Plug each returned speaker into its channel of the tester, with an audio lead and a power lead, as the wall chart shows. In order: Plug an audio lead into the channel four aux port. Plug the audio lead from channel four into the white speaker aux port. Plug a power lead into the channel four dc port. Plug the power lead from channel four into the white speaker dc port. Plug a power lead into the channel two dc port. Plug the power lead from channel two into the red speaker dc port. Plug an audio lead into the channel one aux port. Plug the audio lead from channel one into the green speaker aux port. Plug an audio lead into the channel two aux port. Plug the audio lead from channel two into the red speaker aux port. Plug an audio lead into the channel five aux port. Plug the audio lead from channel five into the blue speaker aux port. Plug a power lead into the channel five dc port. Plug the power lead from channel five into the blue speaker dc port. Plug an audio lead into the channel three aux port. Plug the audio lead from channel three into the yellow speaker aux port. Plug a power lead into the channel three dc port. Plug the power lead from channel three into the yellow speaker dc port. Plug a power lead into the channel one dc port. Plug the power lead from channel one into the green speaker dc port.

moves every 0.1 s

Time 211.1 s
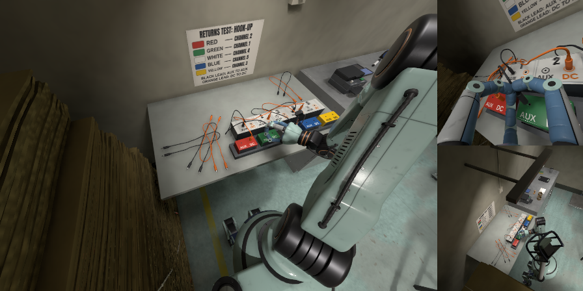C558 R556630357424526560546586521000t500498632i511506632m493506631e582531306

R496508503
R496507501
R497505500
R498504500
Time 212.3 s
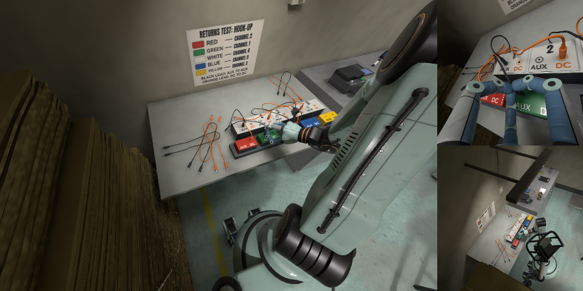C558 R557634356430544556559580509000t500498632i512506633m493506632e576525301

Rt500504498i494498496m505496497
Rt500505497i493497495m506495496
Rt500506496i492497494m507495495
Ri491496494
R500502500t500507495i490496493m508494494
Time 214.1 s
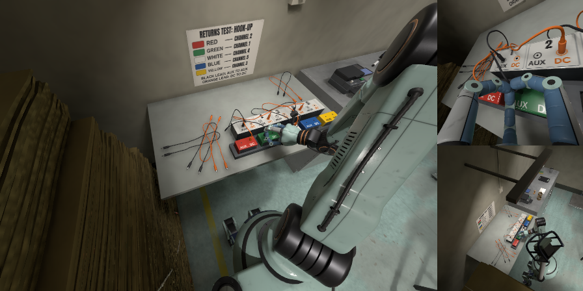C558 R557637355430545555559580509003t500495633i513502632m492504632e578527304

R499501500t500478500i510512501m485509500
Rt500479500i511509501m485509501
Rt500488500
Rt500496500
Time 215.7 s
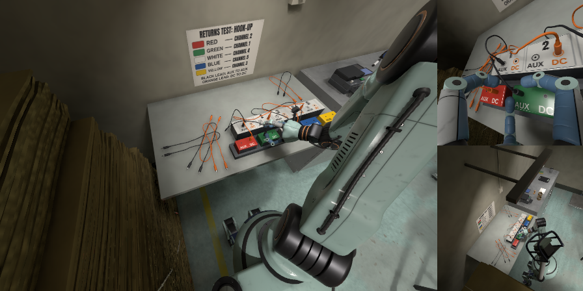C558 R558634357431548554558582500040t500472633i524514633m476514633e575524301

hold
hold
Rt500506500i496497500m505497500
hold
Ri496497500
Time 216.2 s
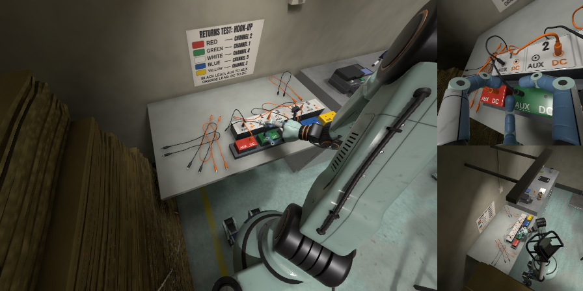C558 R558634357431548554558582500031t500477633i521512633m479512633e575524300

Rt500503500i495498500m505497500
Rt500503500i495498500m505497500
Ri495498500m505497500
Rt500504500i496497500m505497500
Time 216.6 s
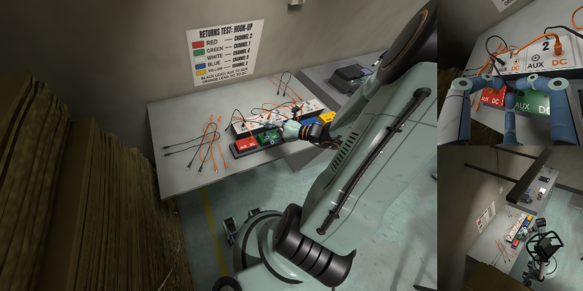C558 R558634357431548554558582500021t500480633i516510633m485509633e575524300

Rt500504500i496497500m505497500
Rt500504500i496497500m505497500
Rt500504500i495497500m505497500
Rt500505499i495498499m505497499
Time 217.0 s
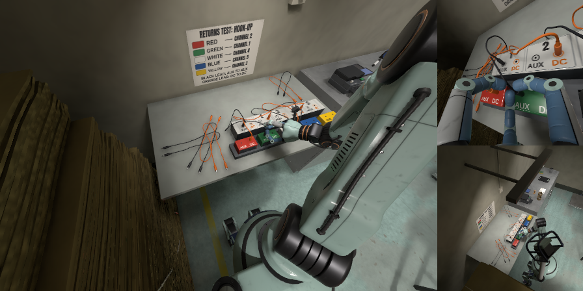C558 R558634357431548554558582500010t500485633i511506633m490506633e575524300

Rt500505499i495497499m505497499
Rt500505499i495497500m505497499
Rt500505500m505497500
Rt500505500i496498500m505498499
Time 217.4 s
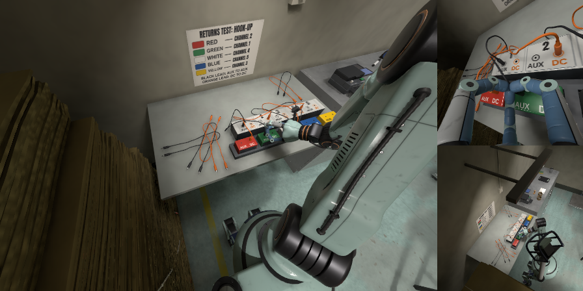C558 R558634357431548554558582500001t500490633i508504634m493503634e575524300

Rt500505500i495497500m506497499
R500500501t500506499i494497499m502499498
Rt500506495i492496494m509496493
Rt500515488i482490483m520489482
Rt500521480i475485470m527486471
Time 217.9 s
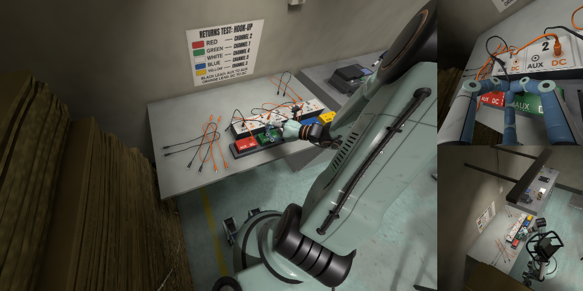C558 R558633357431548554558582500000t500492634i506504634m495502634e575524300

Rt500523479i473484468m527485468
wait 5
Rm527485469
hold
hold
hold
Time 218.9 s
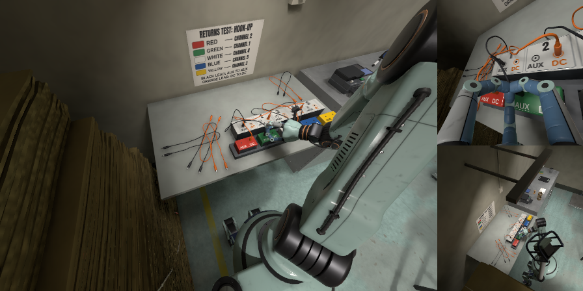C558 R558633357431548554558582500000t500494633i505503633m495502633e575524300

R501501500
R501502499
R500504500
R500505500
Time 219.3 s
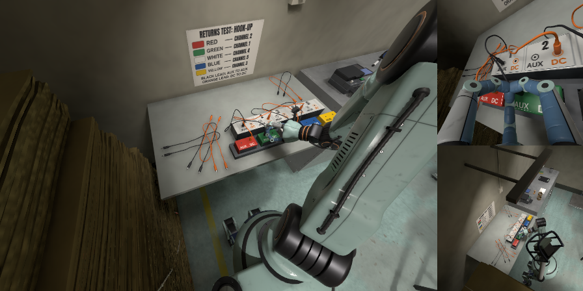C558 R558634357431548554558582500000t500494633i505503633m495502633e576524301

R500506500
R500507500
R500507500t500521481
hold
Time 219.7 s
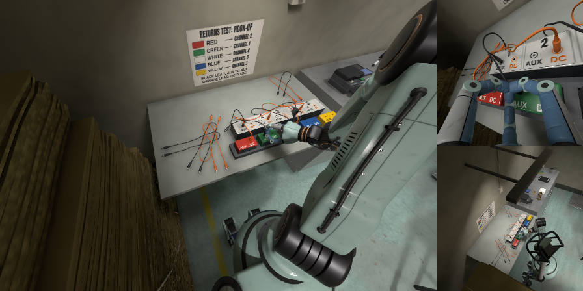C558 R558636357431548554558582500000t500493633i505502633m495501633e577526302

R500502501
Ri474486470
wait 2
R499503501
R499504501
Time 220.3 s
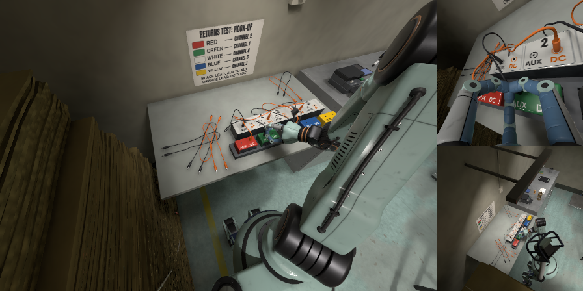C558 R558636357431548554558582500000t500493633i505502633m495502633e577526303

hold
R499502501
hold
hold
hold
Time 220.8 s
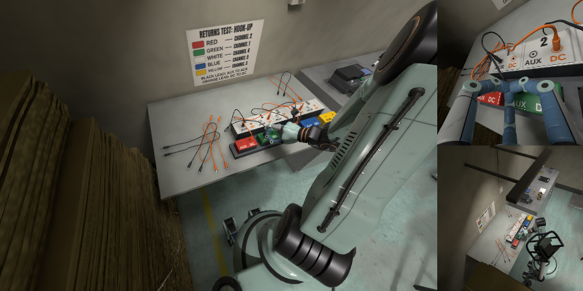C558 R558637357431548554558582500000t500493633i505502633m495502633e577526303

R499503501
R499504501
Rt500521482i475486471m526486471
Rt500519484i477487475m524487475
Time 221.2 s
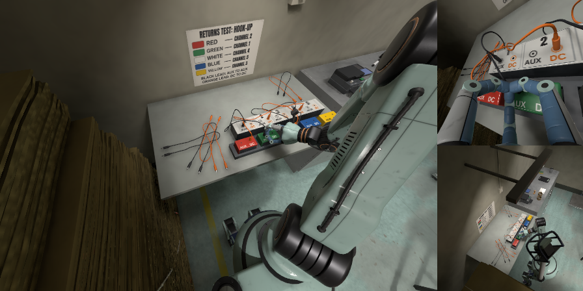C558 R558637357431548554558582500000t500493633i505502633m495501633e577527303

Rt500516487i479489480m522489479
Rt500514489i482490483m519490483
Rt500512491i484491486m517491486
R499502501t500505494i492496491m509496491
R499500501t500491499i507505497m493505497
Rt500481500i518511499m482512499
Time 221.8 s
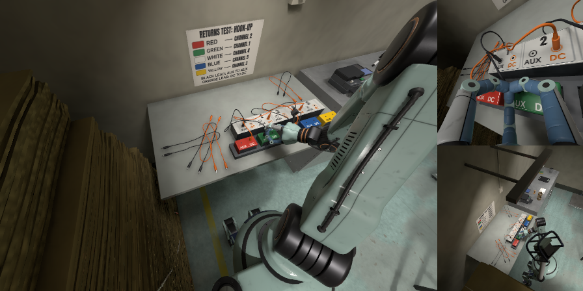C558 R558637357431548554558582500000t500491632i506503632m494502631e577527303

Rt500479502i518511501m481512501
Rt500481502
hold
Rt500499499
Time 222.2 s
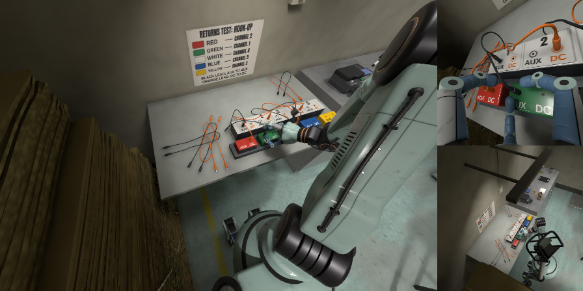C558 R558637357431548554558582500041t500468633i523513633m476513632e577526303

R500499500t500503499
R504493497
R508487494t500502500
R510478490
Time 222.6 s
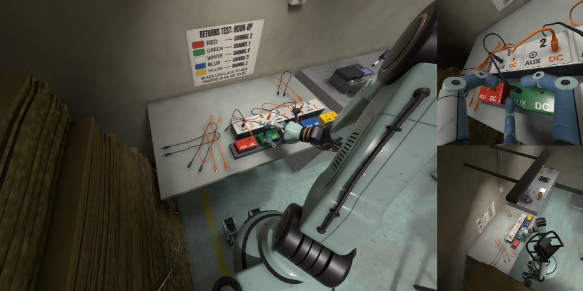C558 R560634356431548554558582500040t500471632i524514633m475514632e577525300

R509472489
R505469491502498498500
R500470493504496495500
R497475496506493491500
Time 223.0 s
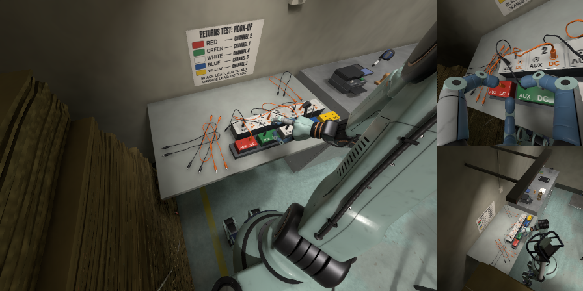C558 R562622351432549554561579504040t500472633i524514633m475514632e571517290

R495482498508490489500
R494485499509489489500
R493486498510488489500
R491487497509487489500
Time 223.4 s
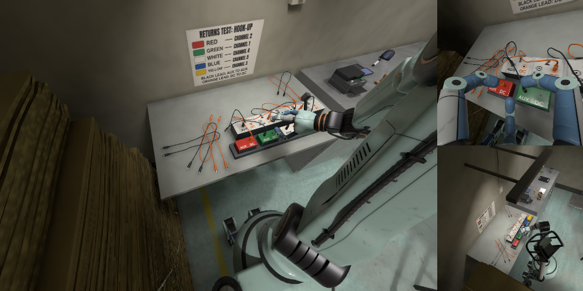C558 R560616351433554551570568521040t500472633i524514633m475514632e564512283

R489489498508487489500
R488491498508487489500
R487492497508486490500
R486493496508486491500
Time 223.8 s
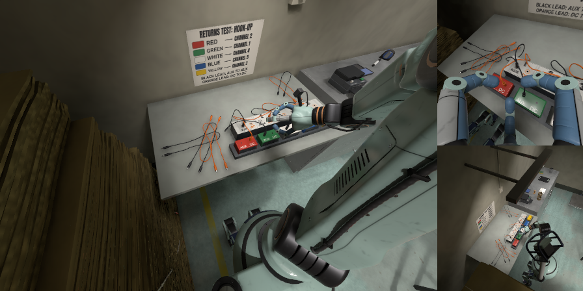C558 R555611349433559544574552543040t500472633i524514633m475514632e558510278

R486494497508486491500
R485494497507485491500
R486495497507486491500
R485495496508486491500
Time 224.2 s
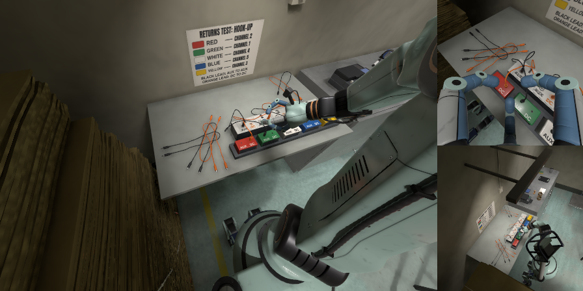C558 R549609348433564537569535564040t500472633i524514633m475514632e554508273

R485496496507485492500
R485496497507485492500
R485496497507484492500
R485496496508484493500
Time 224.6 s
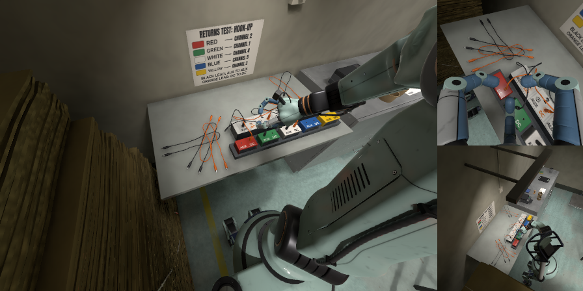C558 R542607346434569529556519581040t500472633i524514633m475514632e551507270

R485497496508485493500
R485497496507485493500
R485497497507484493500
R485497497507484494500
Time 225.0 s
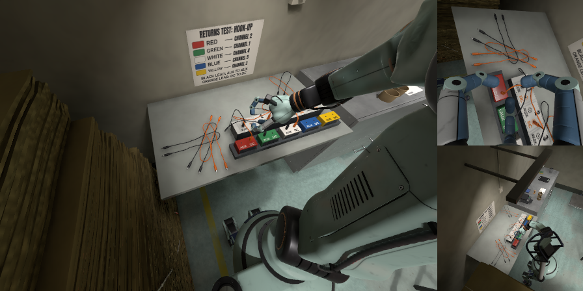C558 R536606344436574522537504593040t500472633i524514633m475514632e549507267

R485498496508484494500
R485498496508484494500
R485498496507484494500
R485498497507484494500
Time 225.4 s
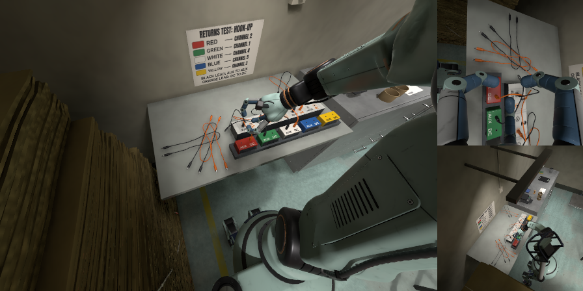C558 R529605342439578515510489599040t500472633i524514633m475514632e548506265

R485498497507483495500
R485499496507483495500
R485499496507484495500
R484499496508484495500
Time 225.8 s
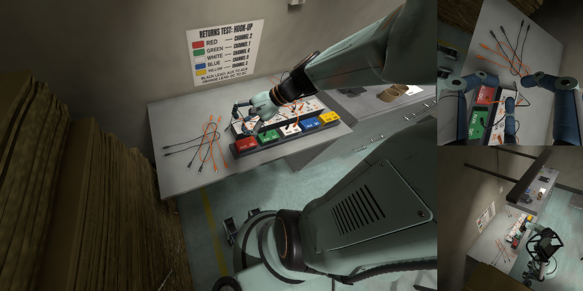C558 R522605340443582509484479596040t500472633i524514633m475514632e548506263

R485499496508483496500
R485499496507483496500
R485499496506483496500
R484500496507483496500
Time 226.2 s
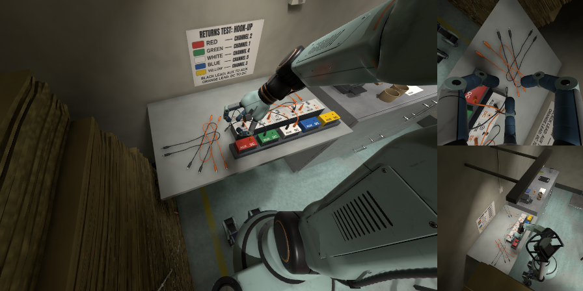C558 R516604338447585504459470586040t500472633i524514633m475514632e548506262

R485500497507483496500
R485500496507483496500
R484501496507483497500
R484501496507483497500
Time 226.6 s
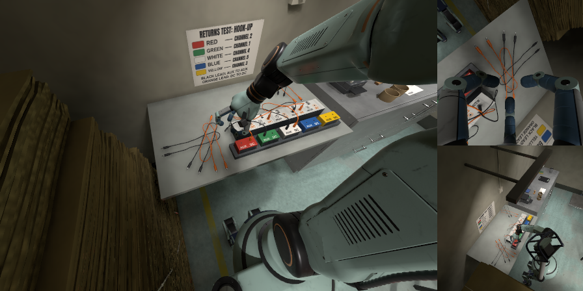C558 R509605337452588500437465569040t500472633i524514633m475514632e548506263

R485501496507483497500
R485501496507483497500
R484502496506482497500
R484502496506483497500
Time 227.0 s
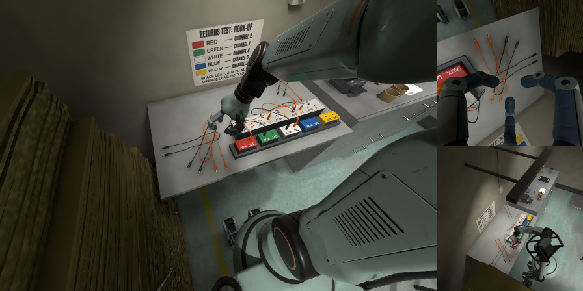C558 R503605335457590497420463547040t500472633i524514633m475514632e547506264

R486502496506484498500
R491501498504490499500
hold
R500500500
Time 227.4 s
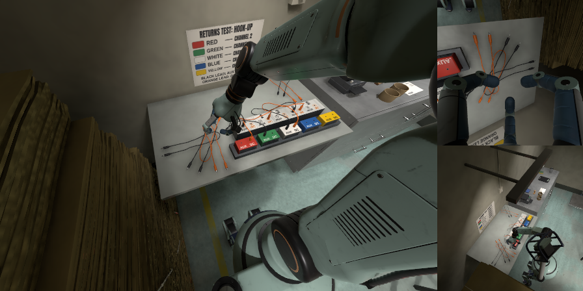C558 R499606334459591496413463532040t500472633i524514633m475514632e547507265

hold
R499500499500499500500
R493501498502493499500
R488503497505486498500
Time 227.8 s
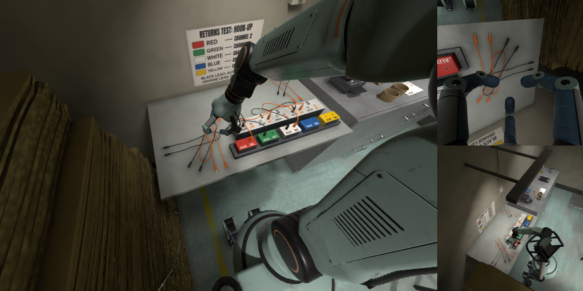C558 R498606334459591495412463530040t500472633i524514633m475514632e546507265

R485504496506483497500
R484504496506482497500
R484504496506482498500
R484504496506482498500
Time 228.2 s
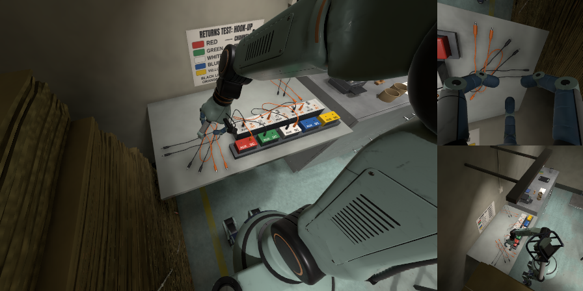C558 R491608332465594494406465500040t500472633i524514633m475514632e545507268

R485504495506482498500
R485505495506483498500
R485506496506483498500
R485506496506482498500
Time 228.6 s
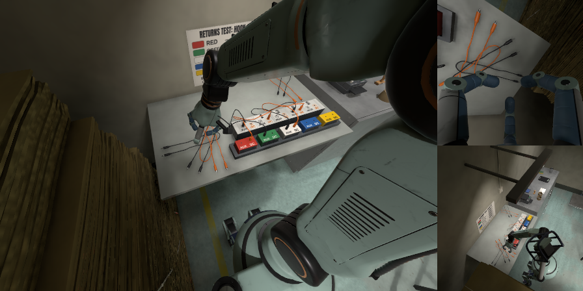C558 R485610330470595494409470472040t500472633i524514633m475514632e543508270

R484506496506482498500
R485507496505483498500
R485508496505482498500
R486509496505482498500
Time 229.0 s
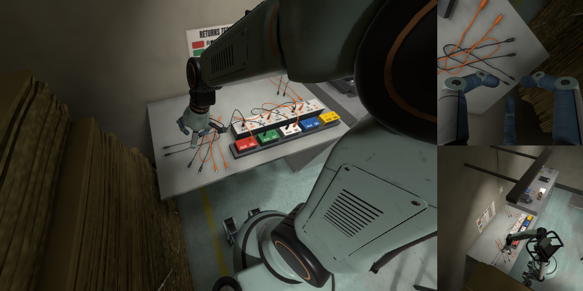C558 R479613329475597494417475450040t500472633i524514633m475514632e539509273

R486511495505482497500
R487512496505482497500
R489513497504482497500
R491514497504483497500
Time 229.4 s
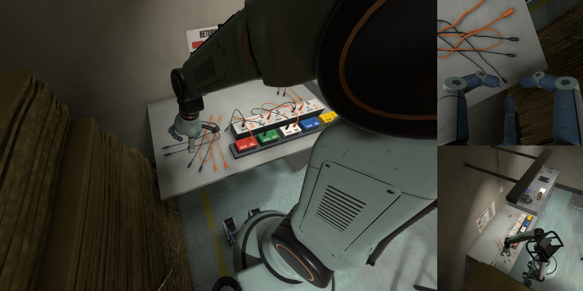C558 R473618327482598495436484425040t500472633i524514633m475514632e535511277

R492517497504482496500
R493518498504482496500
R494519499503482496500
R495519499503482496500
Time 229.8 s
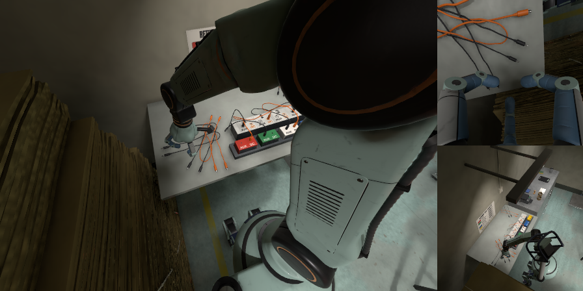C558 R470626326489599496458492410040t500472633i524514633m475514632e529514281

R495519498503482496500
R496519498503483496500
R496518498503483496500
R496517499502483497500
